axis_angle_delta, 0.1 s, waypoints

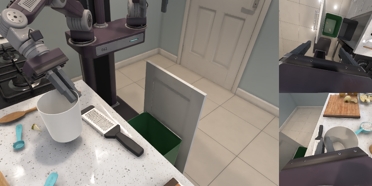R 584 -478 1062, 73 24 -64, 36 -93 6, 10. L 408 -7 1181, 0 0 -100, 0 -100 0, 110. Camera 1060 -640 1442, -60 52 -61, 64 77 3

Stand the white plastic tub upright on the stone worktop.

right position: 0.0 -0.5 -3.6; rotation: -0.41 -0.32 -0.86 0.4; gripper: 0.0
left position: 0.0 0.1 0.0
